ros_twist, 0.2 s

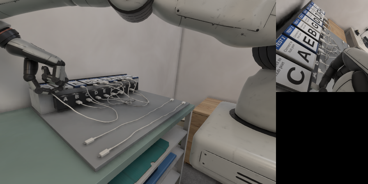R 667 271 98, -8 -3 -100, -20 -98 5, 0, tips 21 59 155, 27 76 158, 9 65 89, -14 62 79, -31 60 72. Base. Camera 123 427 254, 62 -74 -27, -76 -65 5

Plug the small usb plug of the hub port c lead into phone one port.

twist: {linear: {x: 0.000, y: 0.000, z: 0.000}, angular: {x: 0.00, y: 0.00, z: 0.00}}
gripper: {position: 0.000}
thumb: {thumb_x: 0.000, thumb_y: 0.000, thumb_z: 0.000}
index: {index_x: 0.000, index_y: 0.000, index_z: 0.000}
middle: {middle_x: 0.000, middle_y: 0.000, middle_z: 0.000}
ring: {ring_x: 0.000, ring_y: 0.000, ring_z: 0.000}
little: {little_x: 0.000, little_y: 0.000, little_z: 0.000}
cmd_vel: {linear: {x: 0.000, y: 0.000}, angular: {z: 0.00}}
